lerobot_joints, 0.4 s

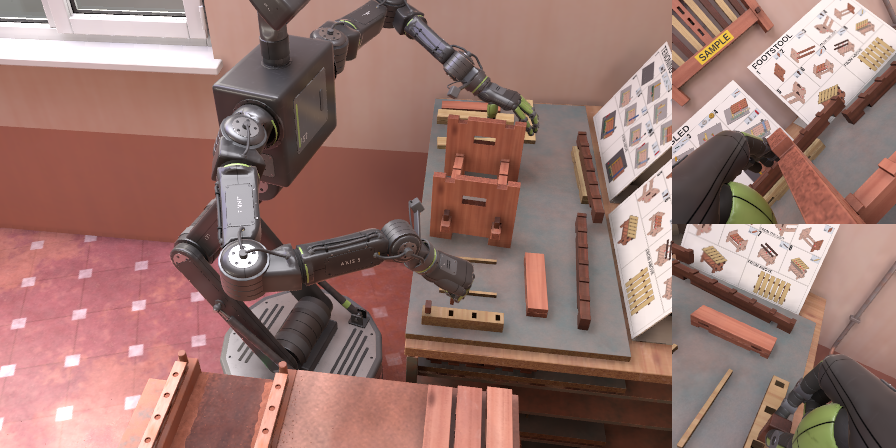R joints 65 61 -72 105 70 -50 38, 517 -213 912, -6 28 -96, 98 22 1, 1, tips 15 36 125, 16 59 126, 6 44 65, -10 41 58, -21 41 53. L joints 78 86 -93 117 36 -33 57, 497 369 940, 34 -3 -94, -94 8 -34, 96, tips 15 12 123, 21 -102 125, 4 -107 126, -12 -107 121, -28 -105 102. Torso joints 408. Base. Camera 750 -1223 1972, -34 68 -65, 91 41 -4
{"right_j1.pos": 65.3, "right_j2.pos": 60.9, "right_j3.pos": -71.6, "right_j4.pos": 105.0, "right_j5.pos": 70.3, "right_j6.pos": -49.8, "right_j7.pos": 37.8, "right_grip.pos": 1, "right_thumb_x.pos": 15.2, "right_thumb_y.pos": 35.9, "right_thumb_z.pos": 124.8, "right_index_x.pos": 15.6, "right_index_y.pos": 59.2, "right_index_z.pos": 125.5, "right_middle_x.pos": 6.4, "right_middle_y.pos": 44.2, "right_middle_z.pos": 65.0, "right_ring_x.pos": -9.8, "right_ring_y.pos": 41.2, "right_ring_z.pos": 58.2, "right_little_x.pos": -21.4, "right_little_y.pos": 41.0, "right_little_z.pos": 52.7, "left_j1.pos": 78.3, "left_j2.pos": 85.6, "left_j3.pos": -93.1, "left_j4.pos": 117.4, "left_j5.pos": 36.0, "left_j6.pos": -32.7, "left_j7.pos": 57.3, "left_grip.pos": 100, "left_thumb_x.pos": 15.1, "left_thumb_y.pos": 12.4, "left_thumb_z.pos": 122.9, "left_index_x.pos": 21.2, "left_index_y.pos": -101.7, "left_index_z.pos": 125.1, "left_middle_x.pos": 3.8, "left_middle_y.pos": -106.7, "left_middle_z.pos": 125.6, "left_ring_x.pos": -12.4, "left_ring_y.pos": -106.8, "left_ring_z.pos": 121.5, "left_little_x.pos": -27.8, "left_little_y.pos": -104.8, "left_little_z.pos": 101.7, "t1.pos": 407.6, "forward.pos": 0.0, "left.pos": 0.0, "turn_left.pos": 0.0}

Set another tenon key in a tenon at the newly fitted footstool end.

{"right_j1.pos": 65.6, "right_j2.pos": 61.0, "right_j3.pos": -71.5, "right_j4.pos": 105.0, "right_j5.pos": 70.6, "right_j6.pos": -50.2, "right_j7.pos": 37.6, "right_grip.pos": 1, "right_thumb_x.pos": 16.0, "right_thumb_y.pos": 45.5, "right_thumb_z.pos": 122.0, "right_index_x.pos": 16.7, "right_index_y.pos": 50.4, "right_index_z.pos": 122.8, "right_middle_x.pos": 6.3, "right_middle_y.pos": 44.8, "right_middle_z.pos": 64.2, "right_ring_x.pos": -9.9, "right_ring_y.pos": 41.1, "right_ring_z.pos": 58.3, "right_little_x.pos": -21.0, "right_little_y.pos": 41.1, "right_little_z.pos": 52.5, "left_j1.pos": 78.3, "left_j2.pos": 85.6, "left_j3.pos": -93.1, "left_j4.pos": 117.4, "left_j5.pos": 36.0, "left_j6.pos": -32.7, "left_j7.pos": 57.3, "left_grip.pos": 100, "left_thumb_x.pos": 15.2, "left_thumb_y.pos": 12.6, "left_thumb_z.pos": 123.1, "left_index_x.pos": 21.1, "left_index_y.pos": -98.1, "left_index_z.pos": 126.2, "left_middle_x.pos": 3.8, "left_middle_y.pos": -106.7, "left_middle_z.pos": 125.6, "left_ring_x.pos": -12.3, "left_ring_y.pos": -106.0, "left_ring_z.pos": 121.6, "left_little_x.pos": -27.8, "left_little_y.pos": -104.9, "left_little_z.pos": 101.7, "t1.pos": 407.6, "forward.pos": 0.0, "left.pos": -0.1, "turn_left.pos": 0.0}
